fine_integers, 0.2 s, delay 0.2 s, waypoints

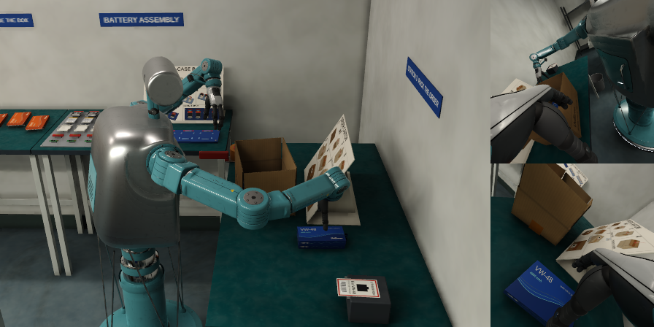R 578 -350 95, 0 0 -100, 37 93 0, 96, tips 15 -13 123, 21 105 124, 4 106 126. L 369 221 260, -21 -1 -98, -12 99 1, 96, tips 15 10 124, 21 -104 125, 4 -104 125. Base. Camera -197 -1700 1066, 31 84 -45, 94 -35 -1
57823,-35016,9545,-5926,-30822,-14,9600,1495,-1264,12281,2133,10525,12438,363,10615,12578,36852,22071,25978,1753,-29255,-25,9600,1516,1036,12359,2123,-10411,12477,390,-10445,12535,0,0,0

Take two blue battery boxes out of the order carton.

57855,-35012,9481,-5928,-30823,-21,9600,1507,-1283,12320,2126,10556,12454,369,10639,12575,36945,21463,27233,-728,-31394,-239,9600,1507,1048,12391,2126,-10400,12512,386,-10397,12539,-26,12,-4
